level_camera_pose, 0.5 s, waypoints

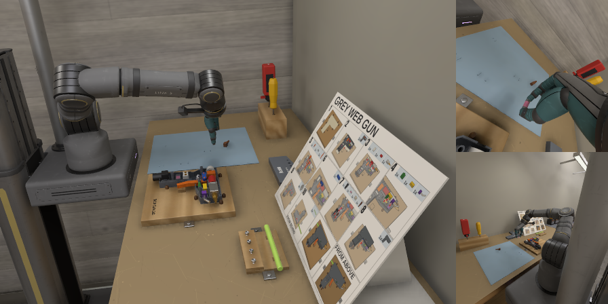R -67 441 1048, 1 100 3, 3 -3 100, 9, tips 13 25 104, 12 55 106, 6 37 54. Base. Camera 535, -2 42 91, 100 6 0
R483610512501600503503497600009t500500500i500500500m500500500 B500500500

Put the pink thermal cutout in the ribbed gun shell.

R460617487498598520491480598000t501508498i502492498m500500501 B501501500
